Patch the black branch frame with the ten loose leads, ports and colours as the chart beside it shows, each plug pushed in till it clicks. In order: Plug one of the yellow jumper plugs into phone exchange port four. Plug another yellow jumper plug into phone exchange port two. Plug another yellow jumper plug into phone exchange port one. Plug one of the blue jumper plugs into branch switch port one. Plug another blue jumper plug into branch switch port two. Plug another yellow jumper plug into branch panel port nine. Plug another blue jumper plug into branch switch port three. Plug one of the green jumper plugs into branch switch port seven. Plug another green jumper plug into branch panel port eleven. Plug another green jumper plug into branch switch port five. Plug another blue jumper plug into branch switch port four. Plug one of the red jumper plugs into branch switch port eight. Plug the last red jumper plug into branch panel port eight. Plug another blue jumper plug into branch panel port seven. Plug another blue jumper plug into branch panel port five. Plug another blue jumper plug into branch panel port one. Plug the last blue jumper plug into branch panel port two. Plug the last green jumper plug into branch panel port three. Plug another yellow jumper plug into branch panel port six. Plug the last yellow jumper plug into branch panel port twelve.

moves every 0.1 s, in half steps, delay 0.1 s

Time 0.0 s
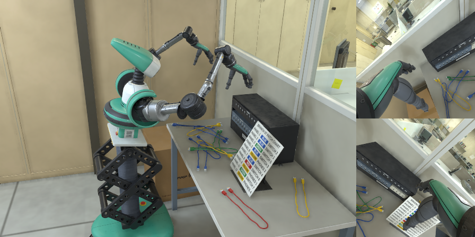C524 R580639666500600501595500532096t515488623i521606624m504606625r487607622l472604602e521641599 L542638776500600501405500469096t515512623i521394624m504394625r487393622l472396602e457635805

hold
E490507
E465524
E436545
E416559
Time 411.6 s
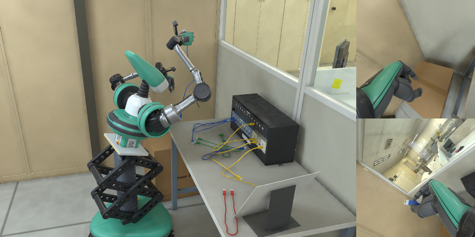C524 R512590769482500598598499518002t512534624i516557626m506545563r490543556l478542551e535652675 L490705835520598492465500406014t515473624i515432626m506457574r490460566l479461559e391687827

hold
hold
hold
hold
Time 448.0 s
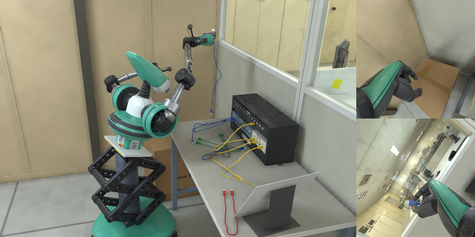C524 R559598815543486589590499456002t510535624i516557626m506545563r490543556l478542551e513643709 L481705835520598494474500403014t515473624i515432626m506457574r490460566l479461559e383687818

hold
hold
hold
hold
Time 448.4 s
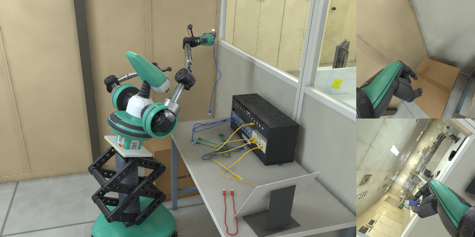C524 R559598815543486589590499456002t510535624i516557626m506545563r490543556l478542551e513643709 L481705835520598494474500403014t515473624i515432626m506457574r490460566l479461559e383687818

hold
hold
hold
hold
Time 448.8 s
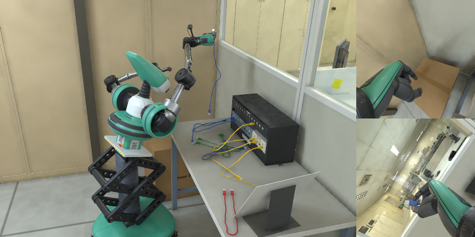C524 R559598815543486589590499456002t510535624i516557626m506545563r490543556l478542551e513643709 L481705835520598494474500403014t515473624i515432626m506457574r490460566l479461559e383687818

hold
hold
hold
hold
R500504497
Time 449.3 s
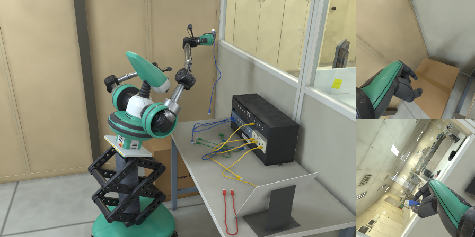C524 R559598815543486589590499456002t510535624i516557626m506545563r490543556l478542551e513643709 L481705835520598494474500403014t515473624i515432626m506457574r490460566l479461559e383687818

R501512496499500502500
R500518493
R499522494496500502500
R499520494
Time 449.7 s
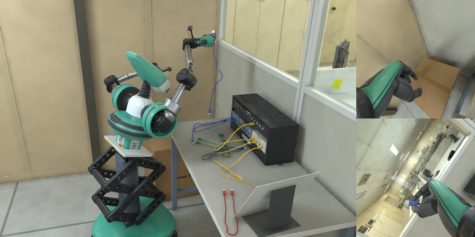C524 R558601815543487589590500456002t510535624i516557626m506545563r490543556l478542551e515643707 L481705835520598494474500403014t515473624i515432626m506457574r490460566l479461559e383687818

R499518494496500502500
R498516489496502502500
R494520481496504502500
R487532466492506504500
